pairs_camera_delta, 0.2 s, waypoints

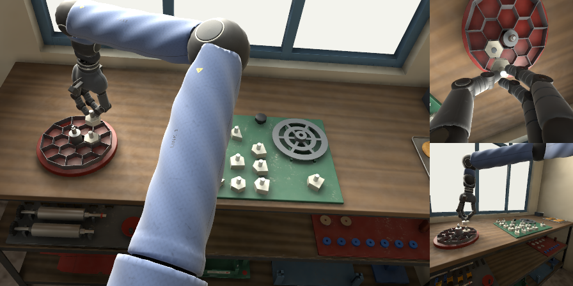R -389 -107 1217, -17 63 76, -86 -46 19, 0, tips 0 -12 176, 15 16 178, -15 4 176. Base. Camera 986, 7 -67 -74

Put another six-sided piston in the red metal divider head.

position x=-32 y=+11 z=+10 rotation rx=+0.3 ry=-0.4 rz=-0.1 thumb thumb_x=+0 thumb_y=+6 thumb_z=-2 index index_x=+0 index_y=-8 index_z=-3 middle middle_x=+0 middle_y=+0 middle_z=+1 | base forward=+0 left=+0 turn_left=+0.0
